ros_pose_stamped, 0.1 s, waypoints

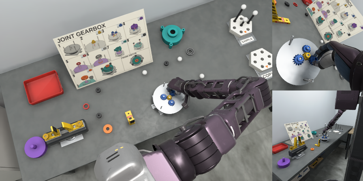R 321 -362 82, -3 -2 -100, 94 33 -3, 8, tips 12 28 104, 20 50 105, 5 49 105, -9 36 47, -18 35 43. Base. Camera 93 -20 1207, 27 -16 -95, -53 -85 0
pose: {position: {x: 0.3205, y: -0.3621, z: 0.0822}, orientation: {x: -0.577, y: -0.817, z: 0.017, w: 0.004}}
gripper: {position: 0.0084}
thumb: {thumb_x: 0.0124, thumb_y: 0.0284, thumb_z: 0.1041}
index: {index_x: 0.0199, index_y: 0.0501, index_z: 0.1045}
middle: {middle_x: 0.0048, middle_y: 0.0487, middle_z: 0.1049}
ring: {ring_x: -0.0089, ring_y: 0.0361, ring_z: 0.0471}
little: {little_x: -0.0184, little_y: 0.0350, little_z: 0.0429}
base: {forward: 0.0000, left: 0.0000, turn_left: 0.000}

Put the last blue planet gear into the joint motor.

pose: {position: {x: 0.3206, y: -0.3626, z: 0.0778}, orientation: {x: -0.577, y: -0.816, z: 0.017, w: 0.004}}
gripper: {position: 0.0000}
thumb: {thumb_x: 0.0131, thumb_y: 0.0388, thumb_z: 0.1010}
index: {index_x: 0.0189, index_y: 0.0451, index_z: 0.1028}
middle: {middle_x: 0.0046, middle_y: 0.0436, middle_z: 0.1024}
ring: {ring_x: -0.0091, ring_y: 0.0363, ring_z: 0.0470}
little: {little_x: -0.0180, little_y: 0.0346, little_z: 0.0432}
